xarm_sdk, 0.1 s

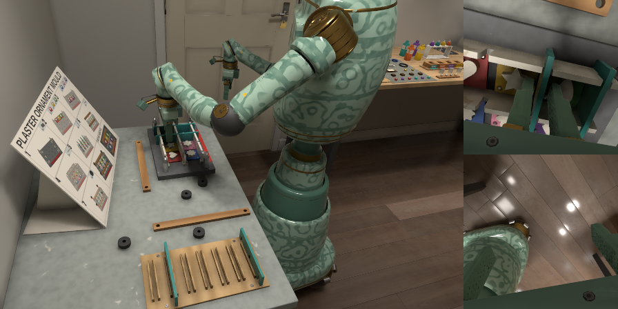R 356 -384 -10, 0 0 -100, 0 -100 0, 110. L 487 153 50, -1 1 -100, 43 -90 -1, 18. Base. Camera 201 1098 679, 6 -82 -58, -99 -13 8
right.set_servo_cartesian([355.8, -383.9, -9.7, -180.0, 0.1, 0.0])
right.set_gripper_position(850)
left.set_servo_cartesian([486.8, 153.2, 49.8, -179.5, 0.1, 25.5])
left.set_gripper_position(138)
base.move(0.0, 0.0, 0.0)

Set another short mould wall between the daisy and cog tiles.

right.set_servo_cartesian([355.4, -383.9, -9.4, -180.0, 0.0, 0.0])
left.set_servo_cartesian([485.8, 153.2, 55.4, -179.5, 0.1, 25.5])
base.move(0.0, -0.1, 0.0)
